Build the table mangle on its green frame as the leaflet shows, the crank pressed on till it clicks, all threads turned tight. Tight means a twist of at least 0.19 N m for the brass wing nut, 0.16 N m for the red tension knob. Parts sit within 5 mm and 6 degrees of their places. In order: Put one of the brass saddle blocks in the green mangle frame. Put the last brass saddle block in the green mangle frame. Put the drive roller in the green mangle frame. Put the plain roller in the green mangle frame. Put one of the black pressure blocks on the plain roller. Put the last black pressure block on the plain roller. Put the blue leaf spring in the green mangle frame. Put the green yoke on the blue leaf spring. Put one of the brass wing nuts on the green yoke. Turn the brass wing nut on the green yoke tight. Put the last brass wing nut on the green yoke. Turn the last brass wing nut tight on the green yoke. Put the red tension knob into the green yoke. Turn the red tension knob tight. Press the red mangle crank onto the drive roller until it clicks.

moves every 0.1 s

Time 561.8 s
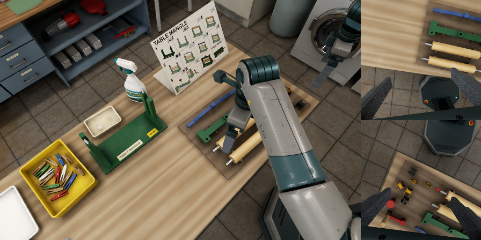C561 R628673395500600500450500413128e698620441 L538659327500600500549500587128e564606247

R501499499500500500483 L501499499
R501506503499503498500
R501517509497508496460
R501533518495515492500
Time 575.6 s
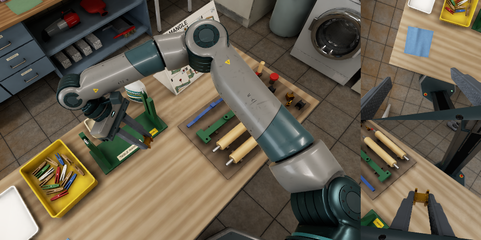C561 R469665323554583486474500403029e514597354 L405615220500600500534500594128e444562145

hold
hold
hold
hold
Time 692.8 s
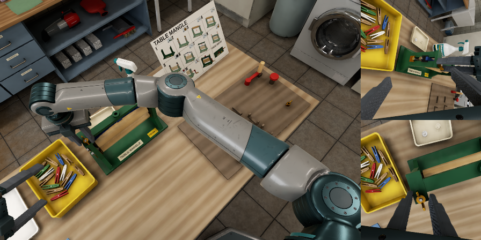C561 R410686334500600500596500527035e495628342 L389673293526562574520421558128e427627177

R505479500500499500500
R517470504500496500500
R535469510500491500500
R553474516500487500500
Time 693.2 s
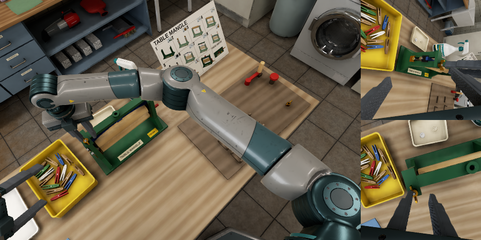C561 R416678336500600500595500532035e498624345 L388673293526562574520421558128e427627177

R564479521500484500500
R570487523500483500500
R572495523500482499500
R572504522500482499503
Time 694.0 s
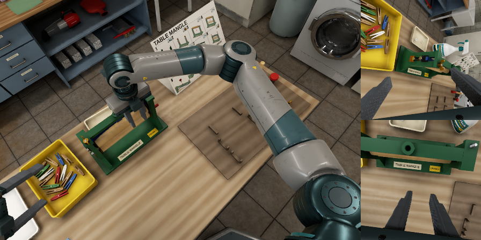C561 R460679351499600500575500566038e539627370 L389673293526562574520421558128e427627177

R569521521500482499500
R569521521500482499500
R569520521500482499500
R569521521500482499503
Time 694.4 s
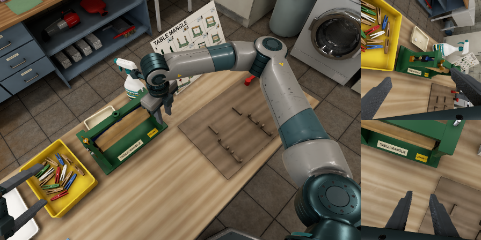C561 R482686358500600500560500580038e563629374 L389673293526562574520421558128e427627177

R569521521500483499500
R569521521500483499500
R569521522500483499500
R568520522500482500500
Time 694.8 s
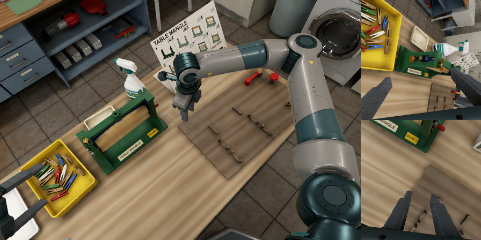C561 R504694365500600501544499590041e586627374 L389673293526562574520421558128e427627177

R568520522500482500500
R568520521500483500500
R569521521500483499500
R568521522500483500500e555482480
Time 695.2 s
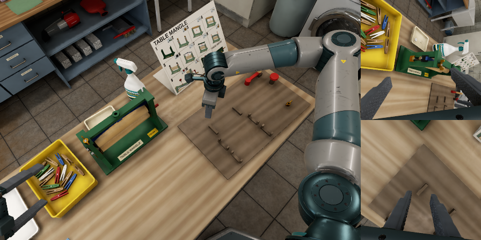C561 R526701372500600500525500597041e608621369 L389673293526562574520421558128e427627177

R568521522500482500500
R568520522500482500500
R569521521500483500500
R569520521500483500500
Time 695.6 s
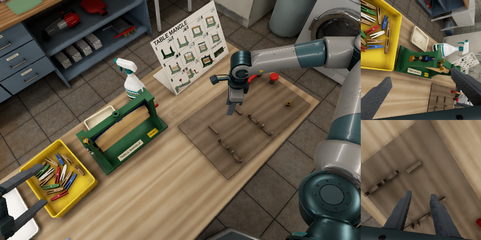C561 R548708379500600500505500600041e626614361 L389673293526562574520421558128e427627178

R569520522500483500500e536486476
R568520522500482500500
R568521522500482499500
R568521521501482499500
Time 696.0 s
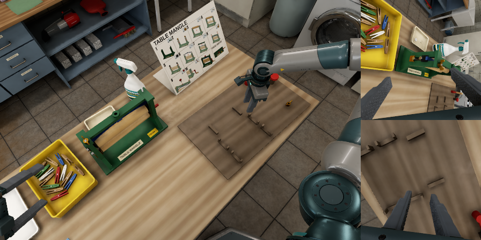C561 R570716387500600499485501599041e637609353 L389673293526562574520421558128e427627178

R569521522501483500500
R569520522501483500500e521496482
R569520522500483500500e518502485
R568520522500482500500
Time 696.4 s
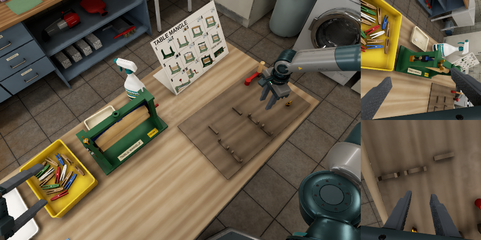C561 R593723394500600500467500594041e644607346 L389673293526562574520421558128e427627178

R568521522501482500500
R568521522501482500500
R568520521501483499500e511516492
R562518519501484499500e509518494
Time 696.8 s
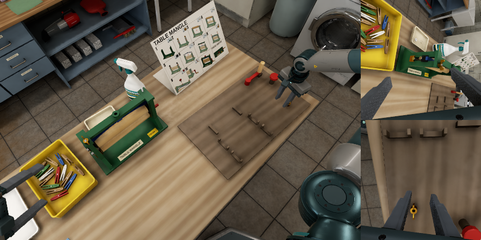C561 R615730401500600500449500586041e649610343 L389673293526562574520421559128e428627178

R551515516501487500500
R536510511501490500500
R521505506
hold
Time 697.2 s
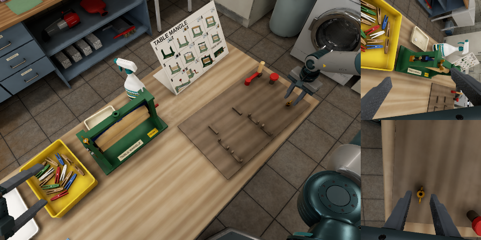C561 R626734405499600500440500580041e651614341 L389673293525562574520421559128e428627178

hold
hold
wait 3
R499499499
hold
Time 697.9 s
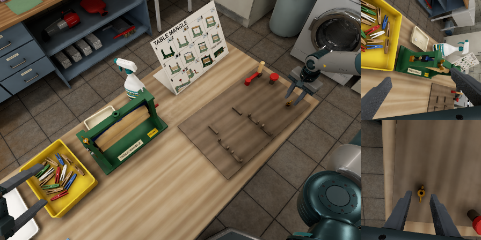C561 R626734405500600500440500580041e651614341 L389673293526562574520421559128e428627178

hold
hold
hold
R500505499
R500511499500500499500
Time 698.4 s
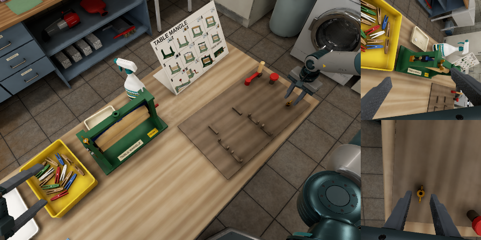C561 R626734405500600500440500580041e651614341 L389673293526562574520421559128e428627178

R500517499
R500519499
R500517499500500500500
R501513499
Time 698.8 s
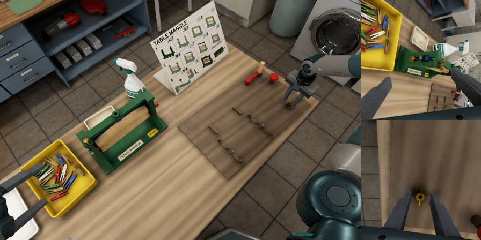C561 R626740405501600500440500580041e648617344 L389673293526562574520421559128e428627178

R501507498
hold
hold
R501499499
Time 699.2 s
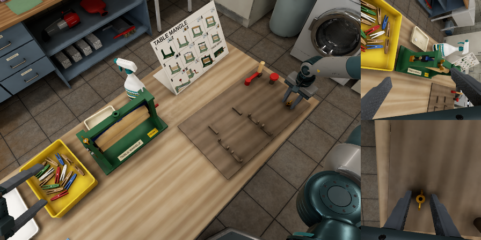C561 R626742405500600500440500580041e648618344 L389673293525562574520421559128e428627178

R501499499500500500460
hold
hold
hold
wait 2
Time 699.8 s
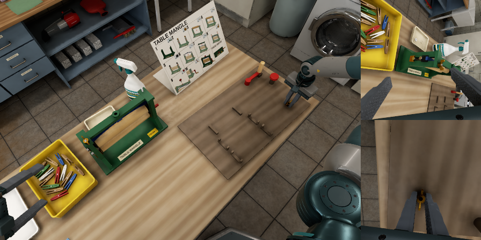C561 R626742405501600500440500580017e648618344 L389673293526562574520421559128e428627178

R501491499
R498483498500501500500
R485474497500503500500e502488497
R467470495500506500500e497487502
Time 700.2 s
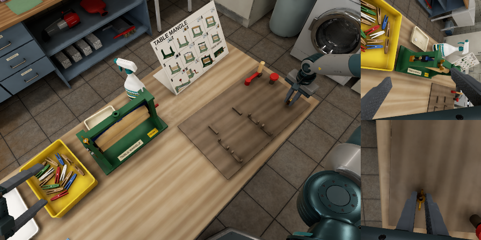C561 R624737405501600500441500581017e649616343 L389673293526562574520421559128e428627178

R450470494500509500500
R439472493500512500500
R433474492500513501500
R431475492500513501500e480495517
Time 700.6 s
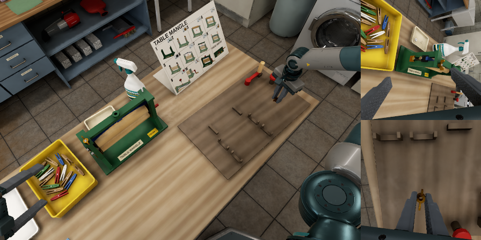C561 R604728403501600500452500588017e645611346 L389673293526562574520421559128e428627178

R431475491500513501500e479498517
R431474491500513500500e477504519
R431474491500513500500
R431474492500514500500
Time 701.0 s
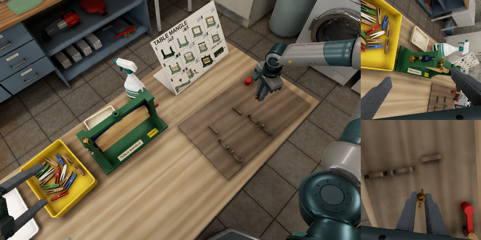C561 R582720401501600500465500594017e639611352 L389673293525562574520421559128e427627178

R431475492500514501500
R431475492500513501500
R431474491500513501500
R431474491500513500500
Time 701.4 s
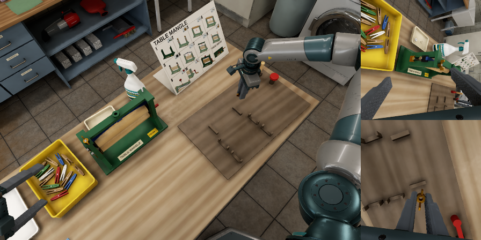C561 R559712399500600500480500598017e629613359 L389673293526562574520421559128e427627178

R431474491500513500500
R431474491500513500500
R431474492500513500500
R431474492500513500500
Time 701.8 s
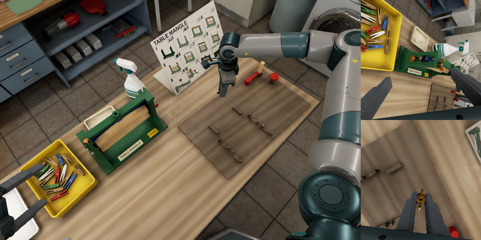C561 R536704397501600500495500600017e616618366 L389673293525562574520421559128e427627178

R431474492500514500500
R431474491500514501500
R431474491500513501500
R431474491501513500500e435514513
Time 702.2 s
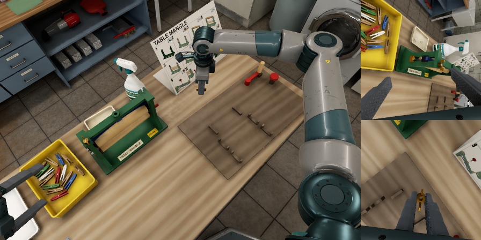C561 R513697395500600499510501599017e598624372 L389673293525562574520421559128e427627177

R431474491501513500500e432511510
R431474491501513500500e429506507
R431474492500513500500
R431474492500513500500
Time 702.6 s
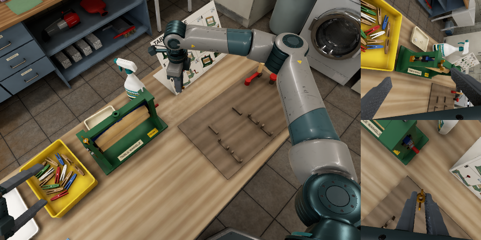C561 R491689393501600499525501597017e577627375 L389673293525562574520421559128e427627177

R431474492501513501500
R431474491501513501500
R432474491501513501500
R435476491501513500500
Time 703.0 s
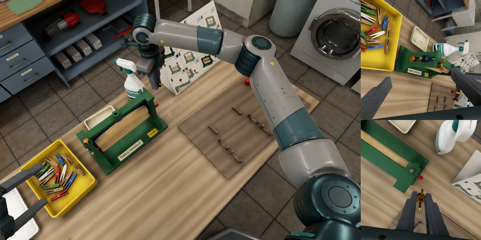C561 R468681391500600498539501592017e554626373 L389673293525562574520421559128e427627177

R448486493501510500500
R464497494501507500500
R481503496
R493503498501502501500
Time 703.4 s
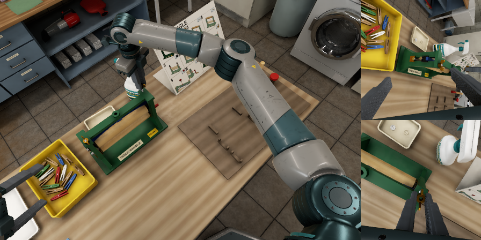C561 R456679390501600499546500589017e538625369 L388673293526562574520421559128e427627177

hold
hold
hold
hold
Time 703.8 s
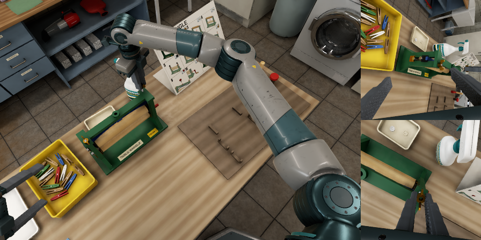C561 R456680390500600500547500588017e538625369 L389673293525562574520421559128e427627177

hold
hold
hold
hold
R501498497
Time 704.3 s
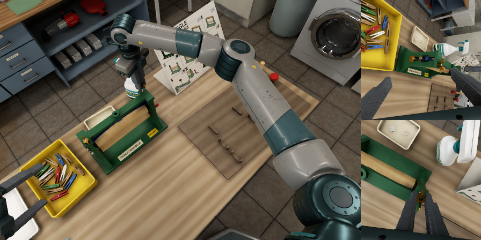C561 R456680390500600500547500588017e538626369 L389673293526562574520421559128e427627177

hold
hold
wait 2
R501501499
R502504499
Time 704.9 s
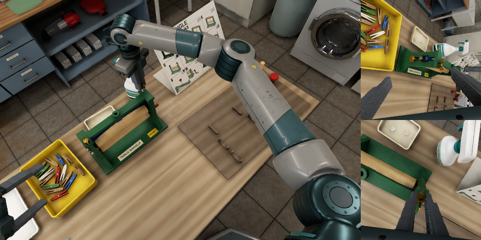C561 R456680390500600500547500588017e538626369 L389673293526562574520421559128e427627177

R502507499
R501508498
R501509498
R501509498
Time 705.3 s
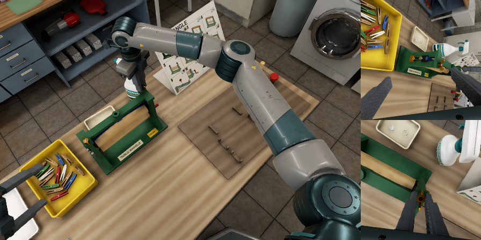C561 R456683390500600500547500588017e538627369 L389673293526562574520421559128e427627177

R501506498
hold
hold
R501500498500523500500
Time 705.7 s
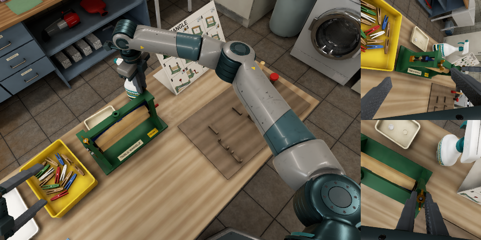C561 R456684390500600500547500588017e539628369 L389673293526562574520421559128e427627177

R501500498500546500500
R501500498500565500500
R501500498500572500500
R501500498500574500500e496502498
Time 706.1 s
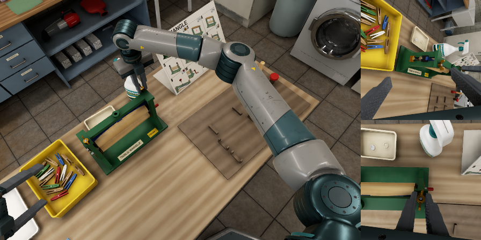C561 R456684390500600500588500548017e539628369 L389673293526562574520421559128e427627177

R501500498500570500535
R501500498500551500500
hold
R501498499500511500500
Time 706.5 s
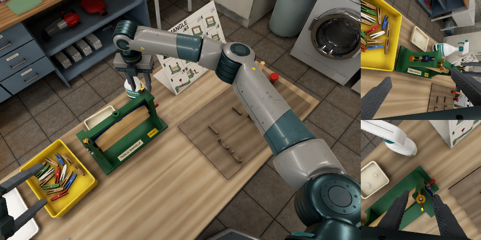C561 R456685390500600500599500487052e539629369 L389673293526562574520421559128e427627177

R502497498
R505492498
R509487499
R515487509500497500500
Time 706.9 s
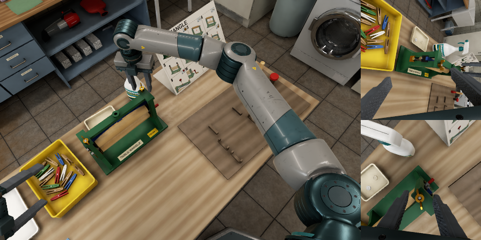C561 R457684390500600500599500484052e540628370 L389673293526562574520421559128e427627177

R520491520500494500500
R526496520500492500500
R529499510500492500500
R527499492501492500500
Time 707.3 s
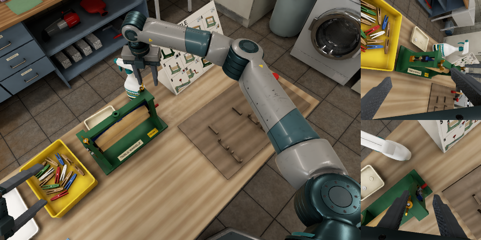C561 R464682395500600500600500491053e546627371 L389673293526562574520421559128e427627177

R522499477500492500500
R510498466500491499500
R497499464500491499500
R483499471500491499500
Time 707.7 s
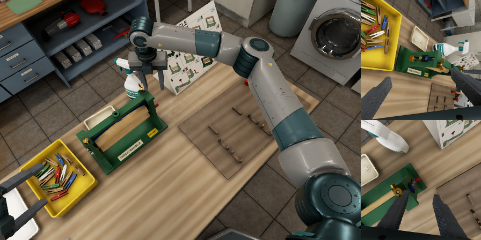C561 R468682388500600500600500501052e552628373 L389673293526562574520421559128e427627177

R475500485500492500500
R473499505499492500500
R477499522499491500500
R488499534500491500500
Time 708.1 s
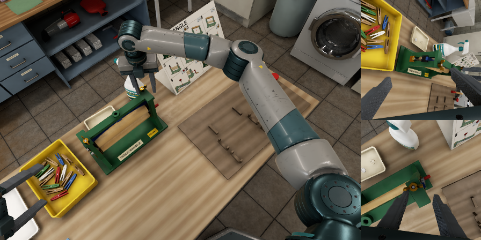C561 R460682387501600499600499510052e543628371 L389673293526562574520421559128e427627177

R500499538501491501500
R514499531501492501500
R524498519501492501500
R529498500501492500500
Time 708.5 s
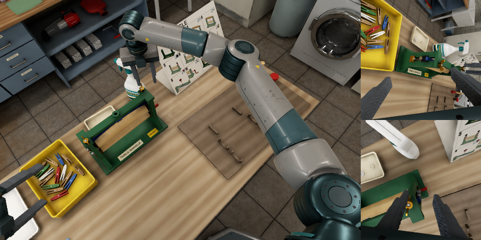C561 R462682397500600499598500520053e543627371 L389673293526562574520421559128e427627177

R528498484501492500500
R518499470500491500500
R506499464500491500500
R491499468499491500500e490500498
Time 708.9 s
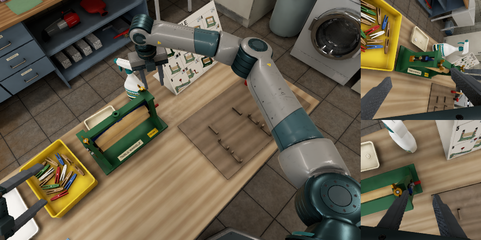C561 R469682391500600501596500529052e551628373 L389673293525562574520421559128e427627177

R479499479499492500500e477497495
R472499497499492500500e466497491
R470498513500492500500
R478498527500491500500
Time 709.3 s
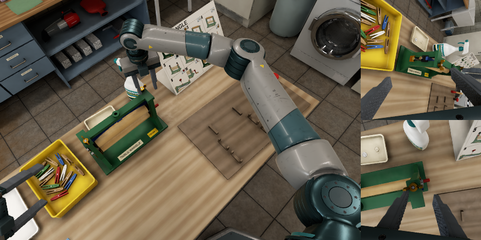C561 R461682388500600499593500538052e544627371 L389673293526562574520421558128e427627177

R489500535501491500500
R505499533501492501500
R518499525501492501500
R527498508501492501500
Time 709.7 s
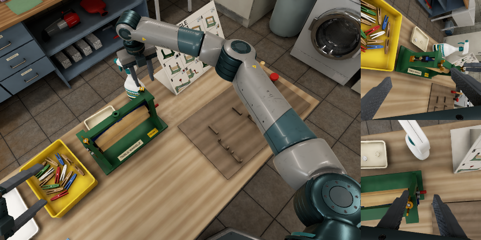C561 R459683399500600500589500547053e540626370 L388673293526562574520421559128e427626177

R531498492500491500500
R526498477500491500500
R517499468500491500500
R501499467500492500500
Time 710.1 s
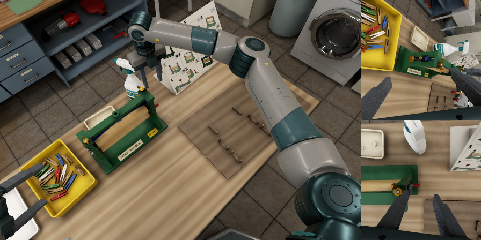C561 R468682395500600500583500555052e550627373 L389673293525562574520421559128e427626177

R486499473500492500500
R473499488500492499500
R467499504500491499500
R470499520500491500500
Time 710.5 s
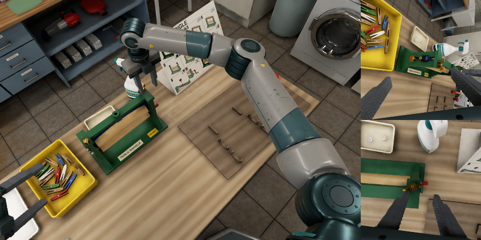C561 R461683390501600500578499563052e544627371 L389673293526562574520421558128e427627177

R478498530500491500500
R494499532500492501500
R510498528500492501500
R524498515501492501500
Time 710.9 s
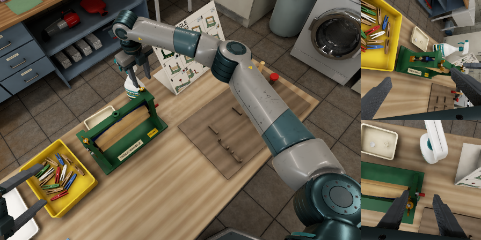C561 R456683399500600499572500570053e536626369 L388673293526562574520421559128e427626177

R533498501501492500500
R532498485501492500500
R525498474500491500500
R509498468500491500500
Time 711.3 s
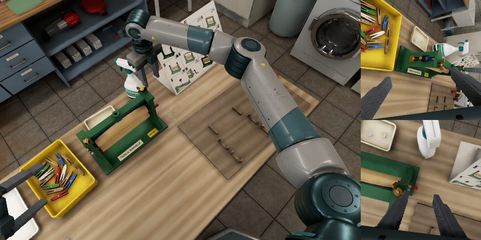C561 R466683398500600500565500576052e547626372 L389673293526562574520421559128e427626177

R493499470500491500500
R477499481499491499500
R468499491499492499500
R471498495499494500500
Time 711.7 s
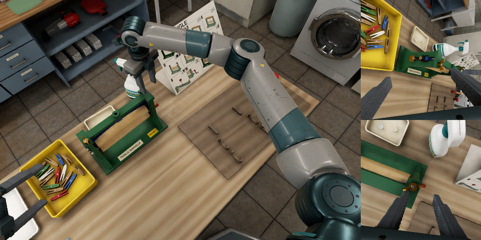C561 R461683391501600500557500582052e543627371 L389673293526562574520421558128e427627177

R480498494
R492498494
hold
hold
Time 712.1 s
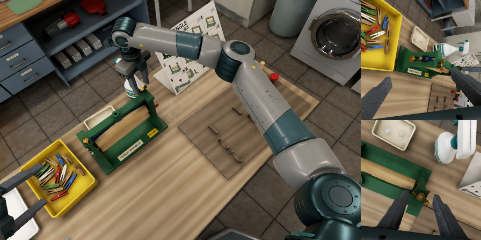C561 R456682390500600499555500584052e539627369 L389673293526562574520421559128e427626177

R501499498
hold
hold
hold
